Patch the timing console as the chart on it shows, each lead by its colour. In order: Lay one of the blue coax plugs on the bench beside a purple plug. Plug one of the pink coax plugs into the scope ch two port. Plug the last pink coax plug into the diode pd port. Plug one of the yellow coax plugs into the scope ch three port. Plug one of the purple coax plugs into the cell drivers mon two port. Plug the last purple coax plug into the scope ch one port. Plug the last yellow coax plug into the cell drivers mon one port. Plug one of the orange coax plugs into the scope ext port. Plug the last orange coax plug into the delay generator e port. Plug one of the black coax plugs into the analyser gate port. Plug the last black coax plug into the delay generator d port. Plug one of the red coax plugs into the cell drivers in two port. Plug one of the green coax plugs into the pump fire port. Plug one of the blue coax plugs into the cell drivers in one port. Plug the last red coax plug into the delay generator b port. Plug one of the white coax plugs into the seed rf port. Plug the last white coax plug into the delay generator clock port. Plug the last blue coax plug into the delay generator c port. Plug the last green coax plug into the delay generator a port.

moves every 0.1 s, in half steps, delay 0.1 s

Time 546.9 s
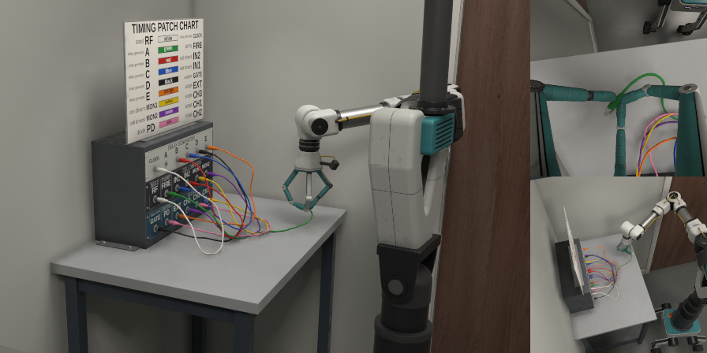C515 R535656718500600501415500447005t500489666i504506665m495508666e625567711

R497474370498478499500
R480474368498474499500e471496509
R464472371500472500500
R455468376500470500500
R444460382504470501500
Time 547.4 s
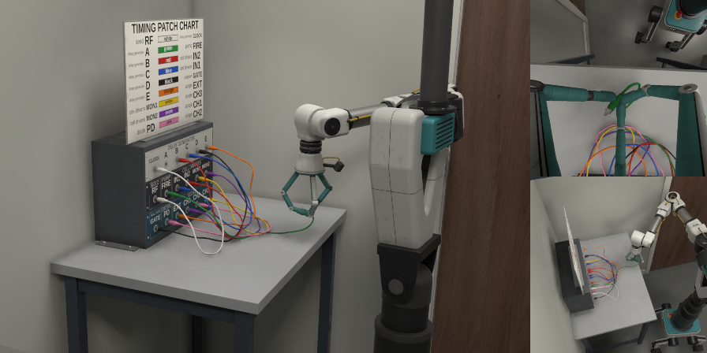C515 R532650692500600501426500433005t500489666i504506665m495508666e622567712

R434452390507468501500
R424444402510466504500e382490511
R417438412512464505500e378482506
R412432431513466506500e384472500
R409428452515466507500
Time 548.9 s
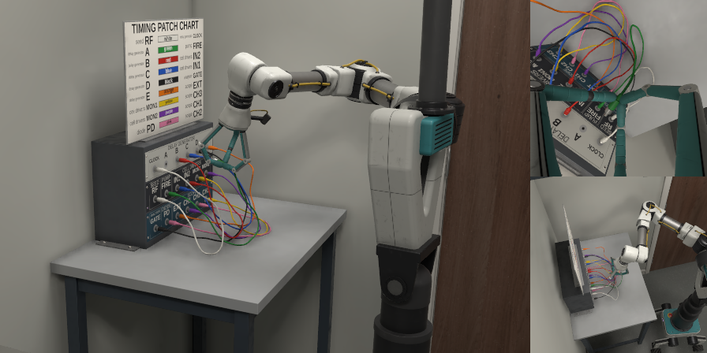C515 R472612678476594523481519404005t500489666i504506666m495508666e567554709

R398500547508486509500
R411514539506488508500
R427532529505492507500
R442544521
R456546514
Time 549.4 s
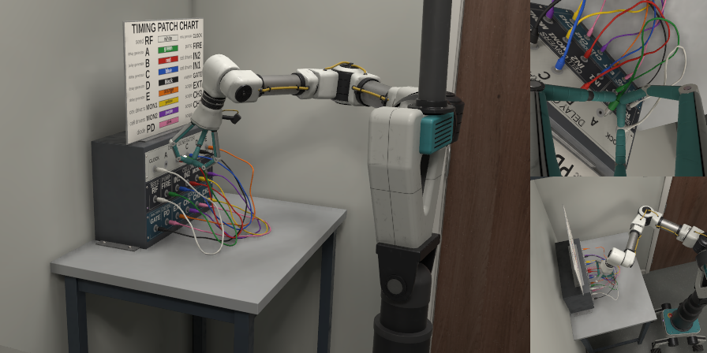C515 R452614687470592525489522403005t500489666i504506666m495508666e558556706

R465540512
R479524506
R490510502
hold
hold
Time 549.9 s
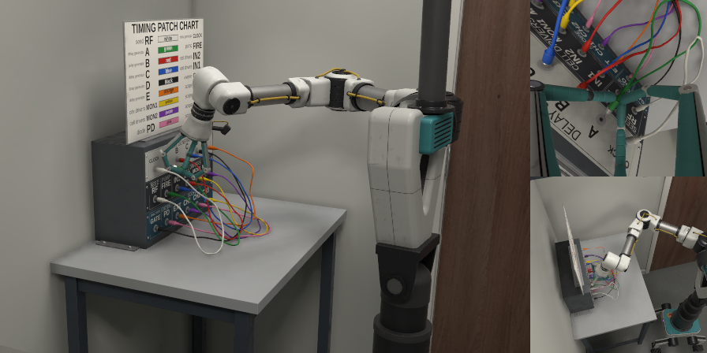C515 R446621690469592525489523403005t500489666i504506666m495508666e554560704

hold
hold
hold
R500498497
hold
hold
R500498497
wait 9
R496498499501500498500
R491498498t500511495i492492494m508490494
R487498499i493493494m507491494
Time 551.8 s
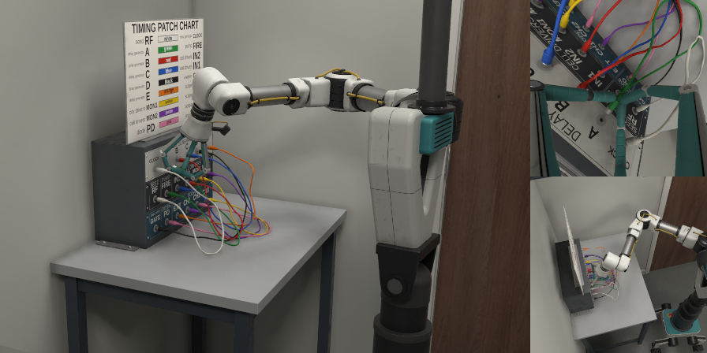C515 R445621690469592525489523403005t500489666i504506666m495508666e554560704

R487498499503500500500t500510496i494493495
R489496498m506492495
R490494499t500509496
R492490501i495494496
R494490500m505492495
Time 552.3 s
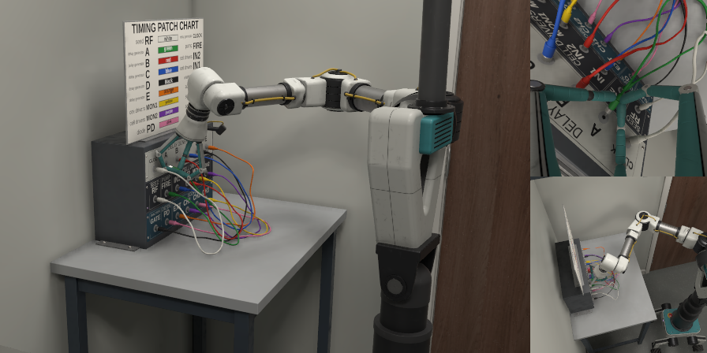C515 R443621691469591527489524404006t500489666i505506666m495508666e551560703

R496486502500500503500
R497484500502500504500
R498482499502500504500
R498480496502500504500
R497480492502498504500
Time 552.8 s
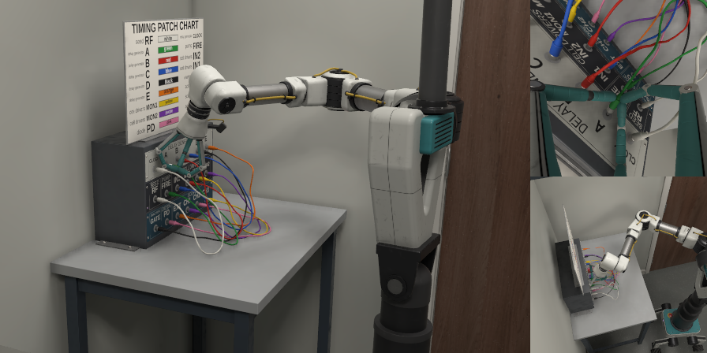C515 R442619691467591527489525404006t500489666i505506666m496508666e552559703

R495482488503494503500
R492486485506490502500
R490490484506488502500
R492494485508488507500
R494496489508492509500
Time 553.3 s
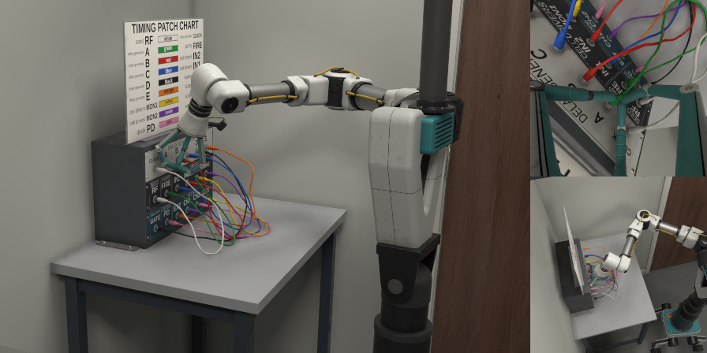C515 R442617690464589528493527404006t500489666i506507666m496508666e552559703

R494498492506494508500e509498505
Re507498504
R494496495
hold
hold
R491494492t500511495i492491494m507491494
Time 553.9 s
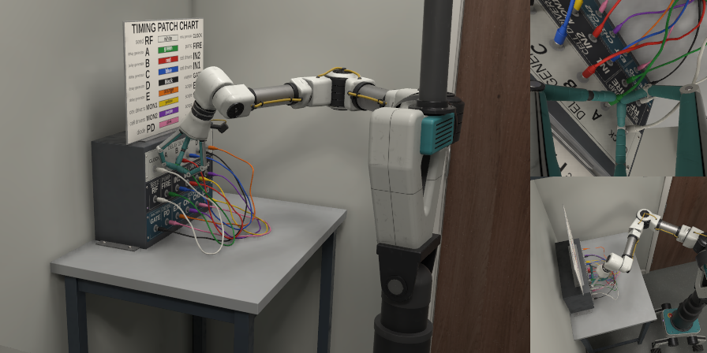C515 R441617689460587530495530405006t500489666i505507666m496508667e554559704

R488492492t500518489i484487487m515486487
R485490493t500523485i478483482m521483481
R482490493t500523484i478483481
R480492493
R478492494
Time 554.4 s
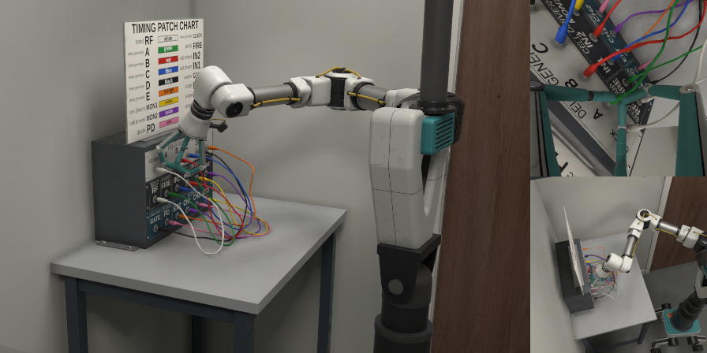C515 R441617689460587530494530405006t500489665i506507666m497508666e553559704

R476492495
R474494496
hold
R482494493500498500500
hold
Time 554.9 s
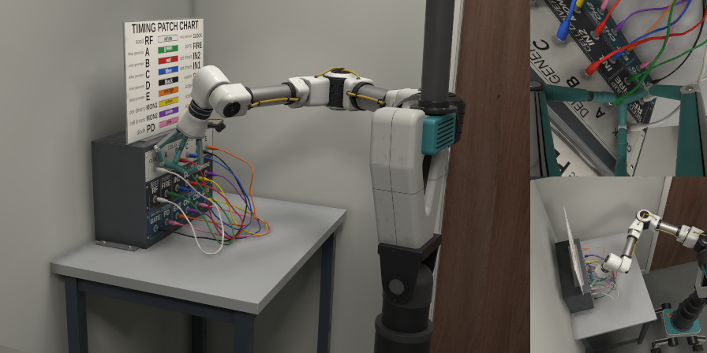C515 R439617690460586530494530405007t500490664i506508666m498509666e552559703

hold
hold
hold
hold
hold
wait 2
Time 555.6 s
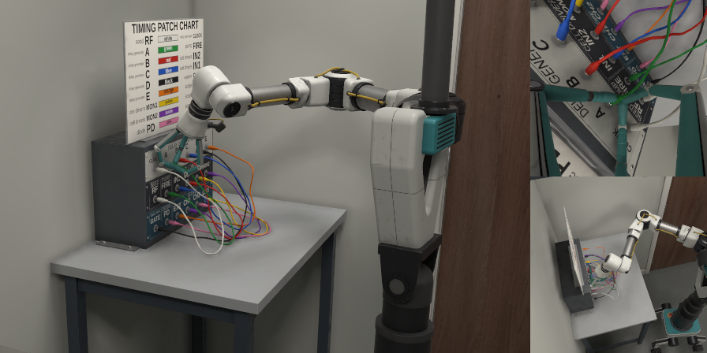C515 R439617690459586530494530405007t500490664i507508666m498509666e552559703

hold
Rt500522487i476482481
hold
hold
Rm520483481
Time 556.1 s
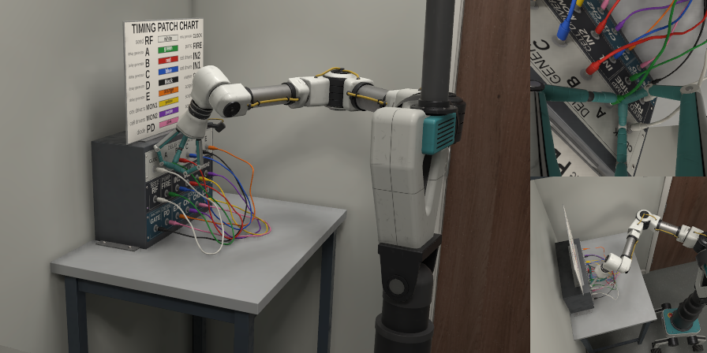C515 R439616690459586530494530405006t500490664i506508666m498509666e552559703

R487496491t500517490i481484484m516486484
R491496489t500503497i496493493m501495493
R495496488t500487503i513503500m484504500
R498494487t500482504i518506502m479508502
R506492490t500482505i518507504m478508504
R511488491498502499500t500492502m479507505
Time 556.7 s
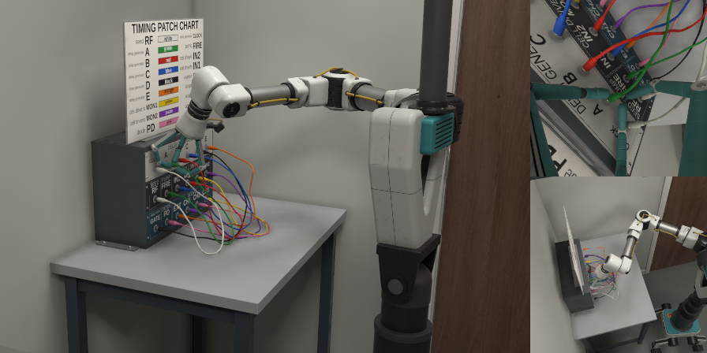C515 R439616688459586529495530405030t500475667i520512667m490513664e552559703

R514484491497508500500t500499500i502501500m482504503
R520476486494512500500t500502499m484501503
R527464481489516498500m487499502
R533452478483520496500m491497502
R538444478477524490500m498497500
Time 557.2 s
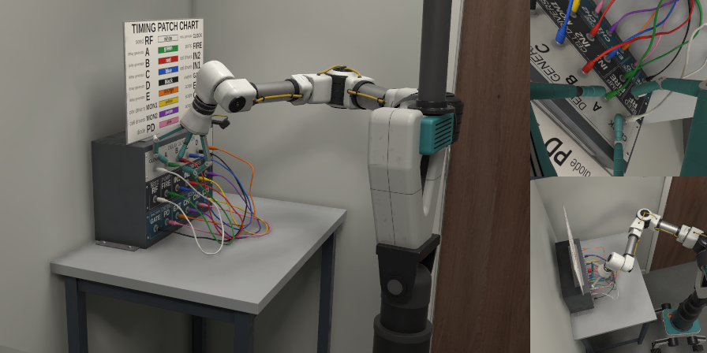C515 R443613686460587528490526404049t500472667i524514668m468517669e554558704

R545440476473522485500m507497499
R556444472473518479500m509498499
R566452467473512476500m507499499
R577464466477504475500e523470507
R583472469483498477500
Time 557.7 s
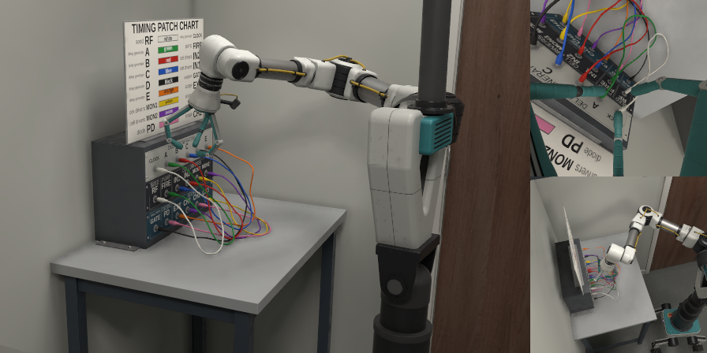C515 R455602680474595516479510403044t500472667i524514667m475514668e555552704

R584478483490490484500
R578482499499482492500
R574484522507476501500
R569484536515470510500
R566484547517468517500
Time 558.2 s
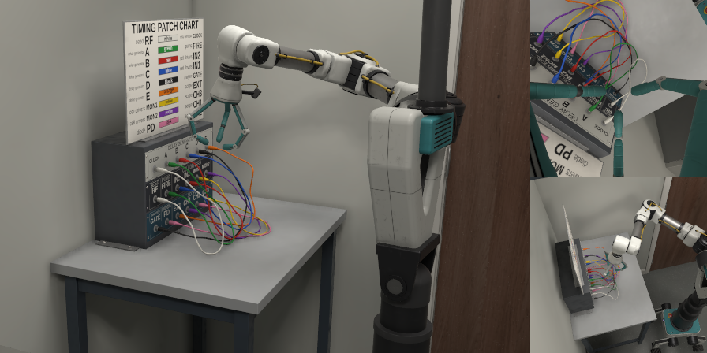C515 R471599679480597510490509401044t500472667i524514667m475514668e565549708

R566486549518466519500
R564488551517466520500
R561488548517468520500
R543490532512476516500
R524492515
